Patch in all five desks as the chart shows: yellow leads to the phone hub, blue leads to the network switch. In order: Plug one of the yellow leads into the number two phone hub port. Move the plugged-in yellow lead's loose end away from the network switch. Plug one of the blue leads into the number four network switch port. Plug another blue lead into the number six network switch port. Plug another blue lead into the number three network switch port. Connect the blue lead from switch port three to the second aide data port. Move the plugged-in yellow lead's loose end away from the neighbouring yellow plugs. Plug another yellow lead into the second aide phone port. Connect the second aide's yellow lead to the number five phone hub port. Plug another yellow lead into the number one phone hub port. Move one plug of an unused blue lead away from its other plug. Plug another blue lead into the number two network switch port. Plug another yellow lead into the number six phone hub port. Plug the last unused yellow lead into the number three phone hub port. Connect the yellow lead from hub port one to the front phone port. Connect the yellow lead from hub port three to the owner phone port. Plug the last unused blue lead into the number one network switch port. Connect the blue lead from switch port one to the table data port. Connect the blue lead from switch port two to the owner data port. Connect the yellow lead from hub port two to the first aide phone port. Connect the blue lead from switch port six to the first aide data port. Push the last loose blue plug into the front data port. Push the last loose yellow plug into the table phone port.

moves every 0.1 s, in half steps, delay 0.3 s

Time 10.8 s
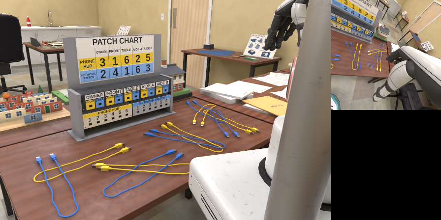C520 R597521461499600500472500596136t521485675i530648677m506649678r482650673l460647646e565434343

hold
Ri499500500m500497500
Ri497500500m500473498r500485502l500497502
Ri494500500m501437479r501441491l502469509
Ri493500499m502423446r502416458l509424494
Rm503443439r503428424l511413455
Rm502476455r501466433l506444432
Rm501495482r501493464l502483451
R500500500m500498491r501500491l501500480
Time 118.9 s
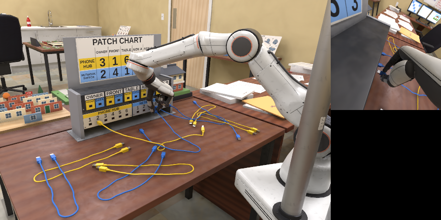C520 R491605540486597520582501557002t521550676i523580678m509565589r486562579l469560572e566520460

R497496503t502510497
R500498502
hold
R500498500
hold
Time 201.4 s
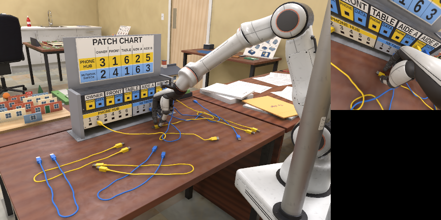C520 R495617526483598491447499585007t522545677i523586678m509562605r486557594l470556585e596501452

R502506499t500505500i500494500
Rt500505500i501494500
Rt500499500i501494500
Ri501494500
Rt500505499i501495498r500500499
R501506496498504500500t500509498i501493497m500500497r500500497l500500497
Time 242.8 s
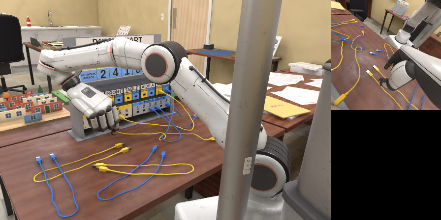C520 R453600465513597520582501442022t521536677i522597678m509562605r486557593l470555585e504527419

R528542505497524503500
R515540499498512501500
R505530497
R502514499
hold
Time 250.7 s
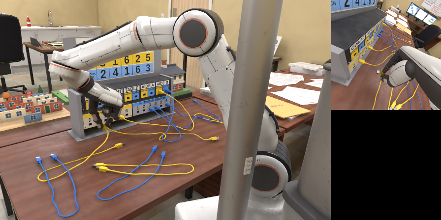C520 R445597474489598515579499562000t521550676i523578678m509564589r486561579l469559572e521508403

Rt506531488i506470486m500500499
Rt504524492i504477490m500501498r499501498l500501499
Rt504518494i503483493
Rt503517495i503483494r499500499
R494504509t503516495i503486495m500499501l501499501
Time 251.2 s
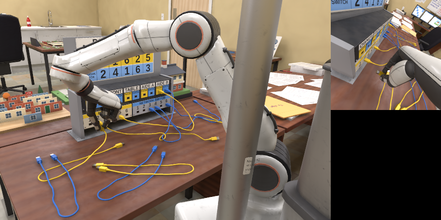C520 R443600476488598516577500564001t522549676i523578678m509565588r486562578l468560571e520509404

R485512521501502502500t502514496i502487496r500500501
R475518533503506503500i502488496
R471520540505508505500t502515496i502486495
R472516538505506505500t502517495i503484494
R478510532503504503500t502519494i503482493
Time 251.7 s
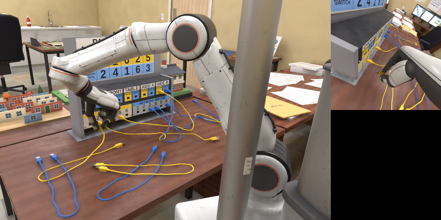C520 R439602480487598517579500562001t523549677i523578679m509564588r486562579l468559572e516512407

R482502522t502521493i503480492
R488500516t502523492i502478491
R496496509t503524492i503478491
hold
Rt502520493i503482493
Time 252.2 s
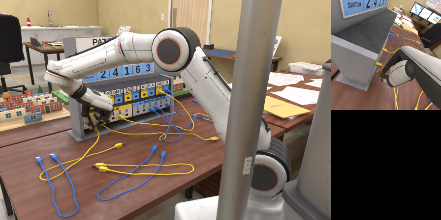C520 R433605489486597519581500559001t522549677i523578678m509564588r486562579l468559572e509519411

Rt501513496i501489496
Rt501511497i501491497
hold
hold
hold
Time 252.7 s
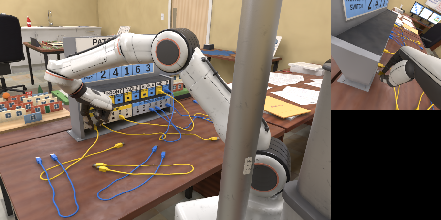C520 R433605489486597520581500559002t522548677i523578678m509564588r486562579l468559572e509519411

R500498500502492500500
R498498501502486500500
R497498503t501513496i502489496
R497496505t501511497i502490497
R497496505
R497498505i501490497
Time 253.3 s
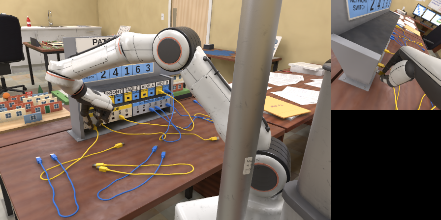C520 R432605490484597519577499564002t522548677i523578678m509564588r486562579l468559572e510518411

R499500504
R500498502
hold
Rt502513496i502488495m500500501
Rt502516495i502485494
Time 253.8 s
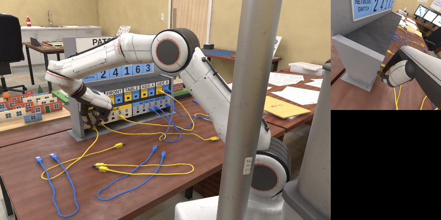C520 R431605491484597519577500564001t521549677i523578679m509564588r486562579l468559572e509519412

Rt503518495i503483494
Rt503520494i503481493
Rt503523492i504478491
R500498502
R500498502500502500500
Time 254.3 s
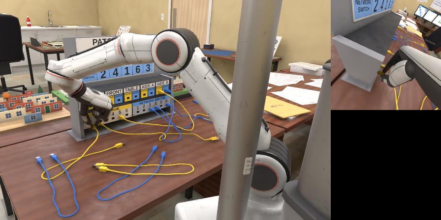C520 R431605491484597519577500564001t521549677i523578678m509564589r486562579l468559572e509519412

hold
hold
R502498499500498502500
R505498495
R508498494
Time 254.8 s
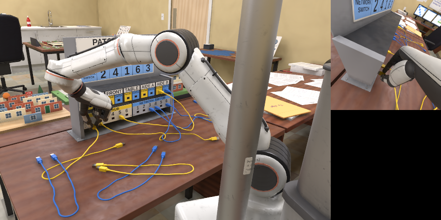C520 R430605491485597519578500563000t521550676i523578678m509564589r486562579l468559572e508519412

R508498492t501513496i502486495
R509498490t502515495i503485494
R508498492t499499502i499502502m499498516r500495515l502496513
Rt500500502
Rt499501501
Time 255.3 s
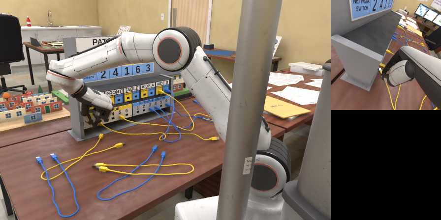C520 R432605490484597519577500564000t522556675i524571676m509564589r486562579l468559572e510517411

Rt500500501i500503500r500500503
Rt500494500i499509500
Rt501492500i499511500
hold
Rt500496500i499505500
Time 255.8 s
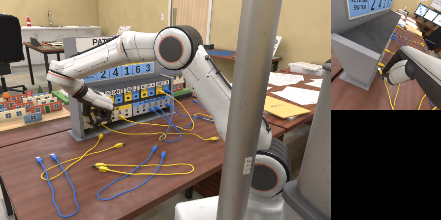C520 R432605489484597519577500564000t521555677i523575678m508562605r486557594l470555585e511517411

hold
hold
R502496499
hold
R505486495
R509474488
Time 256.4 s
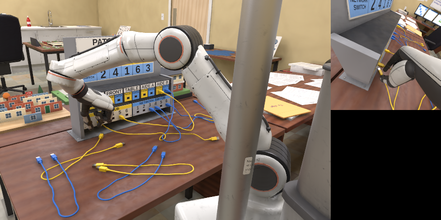C520 R432605489484597519577500564006t521547677i522585678m508562605r486557594l470555585e511517411

R517464480500508500500
R523462473500520500500
R525464467499530498500
R526474463497538497500
R514494468497544497500
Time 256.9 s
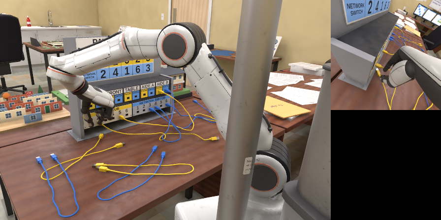C520 R435599485485597520581501558006t521547677i522585678m508562605r486557594l470555585e513515409

R499516477497544497500
R485534486495544497500
R481542495494542499500
R484552498496536499500
R492554498498526500500
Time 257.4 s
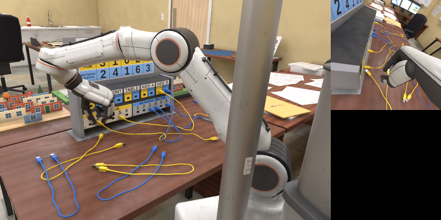C520 R437599478495598521597500523006t521547677i522585678m508562605r486557594l470555585e503524412

R498546500498514500500
R502534500
R502518499500500502500
hold
hold
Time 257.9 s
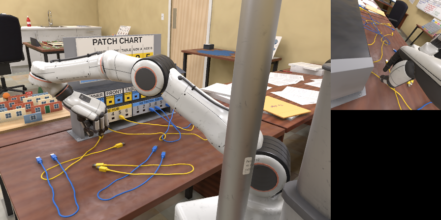C520 R435611478500598520600499502006t521547677i522585678m508562605r486557594l470555585e495538417

hold
hold
R502502500500504500500
R501506502500510500500
R501508504500512500500
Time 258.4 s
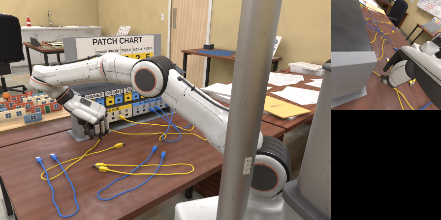C520 R435612478500598520600500503006t521547677i522585678m508562605r486557594l470555585e495537417

R503508503502514500500
R503508503502514500500
R501510502500512500500
R501508502500508500500
R502508499
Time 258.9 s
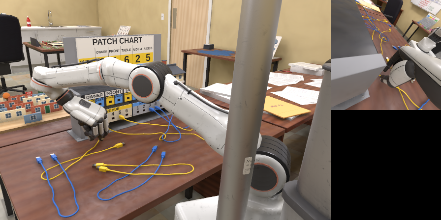C520 R435615479502598520599500490006t521547677i522585678m508562605r486557594l470555585e493543420

R502506499
R502506499
R502506499
R502506499
R502508499
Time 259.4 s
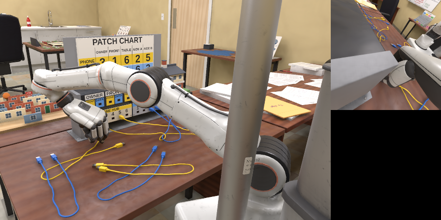C520 R435617479503598520599500488006t521547677i522585678m508562605r486557594l470555585e492546421

R502508499
R502498499
hold
hold
hold
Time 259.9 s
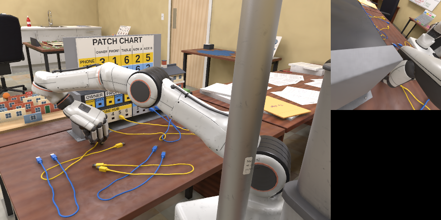C520 R435618479503598520599500488005t521547677i522585678m508562605r486557594l470555585e492546421

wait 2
Rt500504500i500499500
Rt500506500i500496500
Rt500507500
Rt500506499i501496500
Rt500505499i501496500
Rt500505500i501496500
Rt500503500i500496500
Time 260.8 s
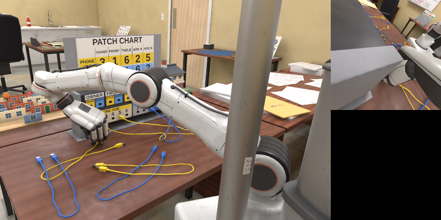C520 R435619479503598520599500488000t522553677i523581678m508562605r486557594l470555585e492546421

Rt500503500i500496500
Rt500504500i500496500
R502502499i501495500
R502506499t500505500i501494499
R497506489t500506499i501493498
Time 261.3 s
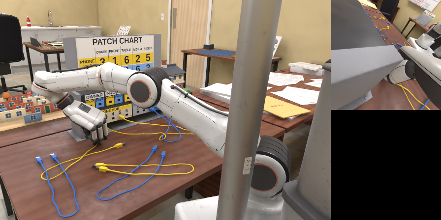C520 R435619479503598520599500488000t522558677i523576679m508562605r486557594l470555585e492546421

R489506479t500509497i501490497m500500499r500500499l500500499
R484506471t500519493i503479492m501500496r500501496l500500497
R485506469t502529488i506468487m501500495r500500496l501500496
R485506469t503532486i507465484m500500495r500500496l501501496
R484506471t502532486m500500496r500500496l501501496
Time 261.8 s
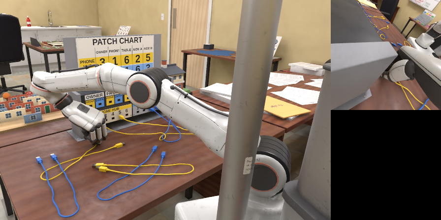C520 R432619476503598520599500487000t523561677i523576679m509562604r486557592l470555584e491547420

R482506471m500500496r500501496l501501496
R484506471m500500496r500501496
R485506469m500500496r500501496l500501497
R485506469m500500496r500501496l500501497
R484506471m500500496r500501496l500501497
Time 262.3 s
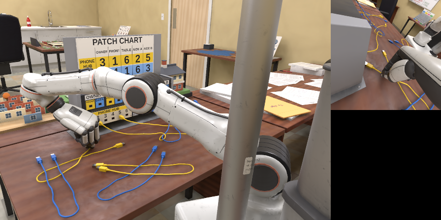C520 R428619469503598521599500487000t523561677i523575679m509562597r486558586l470557577e488550417

R484506471m500500496l500501497
R484506471m500501497r499502498
R484506471m500501497l500501498
R485506469r499502499l500501499
R489506470m500501499r500502499
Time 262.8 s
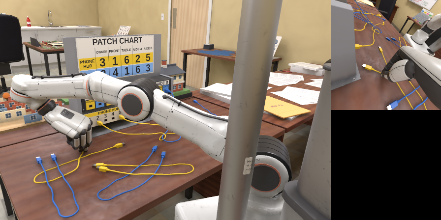C520 R423619463502598521599500487000t523561677i523575679m509563591r486559581l469558573e485554414

R495506480
R499506489498500501500
hold
hold
R501504496
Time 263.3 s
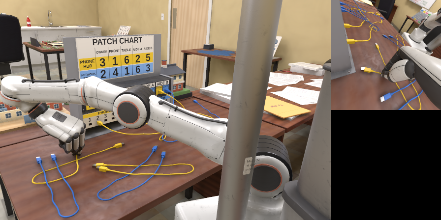C520 R420619457502598520599501487000t523561677i523575679m509564589r486561580l469559572e484557412

R503500497t501520491i504476490m500500503r500499502l501499502
Rt500496497i500504499m500499505r500498506l501499505
R504500501t499478500i499518499m500498513r500496511l502496508
R508500510t499474501i498524500m500499508r500498507l501498506
R514498520i498523500
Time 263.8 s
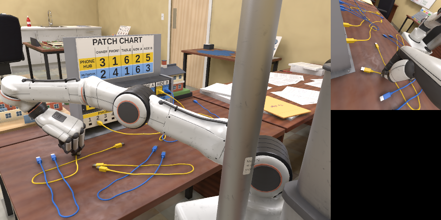C520 R420619457502598520599501487000t522560677i523575679m509564590r486561581l469559573e484557412

R513498516500500500500t500486500i499515499m500500503r500500503l500499502
R507498506t500493500i499504499m500500503l500500502
R504490501t501495500i500498500l500500502
R504482499t500499500i500495501m500500503r500500503l500500503
Rt500503500
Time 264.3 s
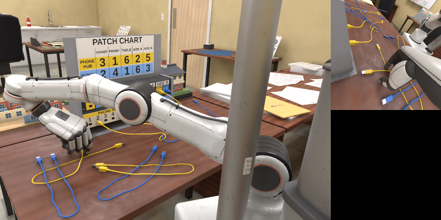C520 R422619460502598519599501488027t521534676i521602677m509562602r486558591l470555581e485555413

R505494497t500504500
hold
hold
hold
hold
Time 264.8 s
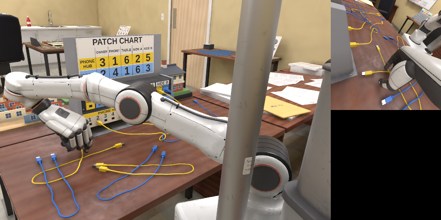C520 R422616460502598520599500488023t521536676i522598678m509562605r486558594l469555584e485554413

hold
R503496505500486500500
R503494511500470500500
R502492515500458502500
R500492518501450502500
R499488522502444500500
R500486525500440500500
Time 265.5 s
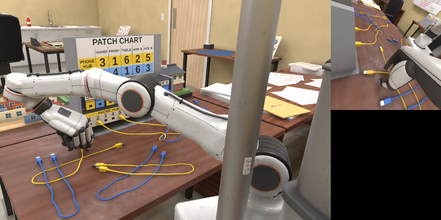C520 R422616463499598519600500507023t521536676i522597678m509562605r486558594l469555584e488545411

R500486525500454502500
R500488525501478502500
R500490525502494500500
R501490521
R501492513
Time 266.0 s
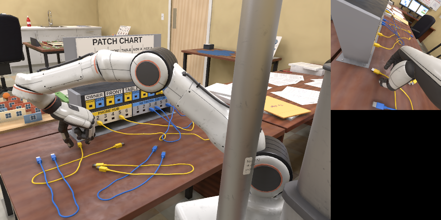C520 R421614470490598517588500547023t521536676i522597678m509562605r486558594l469555584e497530408

hold
hold
hold
R502500500t500504500i500495500
R501504502500502500500
R503506505
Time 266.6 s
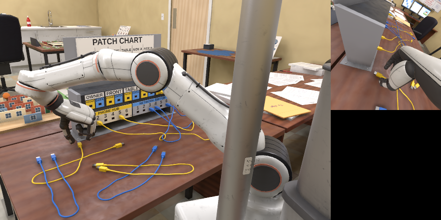C520 R421612473490598518588500547023t521536676i522597678m509562605r486558594l469555584e496531409

R502506507500502500500t500501500r500500499
R502504507i500499500m500500499r500500498l501500499
R500506506500502500500i500499500m500500501r500499500l501500500
R501506504t500501500
R502508500r500500501l500500501
